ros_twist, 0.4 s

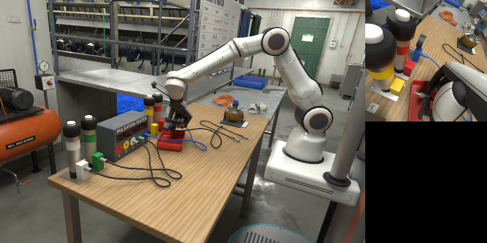R 671 124 54, 20 20 -96, -6 -97 -22, 0, tips 25 53 153, 26 80 156, 9 64 89, -14 61 79, -31 60 72. Base. Camera 130 1108 531, 40 -85 -35, -89 -45 8

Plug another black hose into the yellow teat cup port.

twist: {linear: {x: 0.024, y: -0.001, z: -0.005}, angular: {x: 0.00, y: -0.01, z: -0.01}}
gripper: {position: 0.000}
thumb: {thumb_x: -0.002, thumb_y: -0.004, thumb_z: 0.003}
index: {index_x: 0.000, index_y: 0.000, index_z: 0.000}
middle: {middle_x: 0.000, middle_y: 0.000, middle_z: 0.000}
ring: {ring_x: 0.000, ring_y: 0.000, ring_z: 0.000}
little: {little_x: 0.000, little_y: 0.000, little_z: 0.000}
cmd_vel: {linear: {x: 0.000, y: 0.000}, angular: {z: 0.000}}
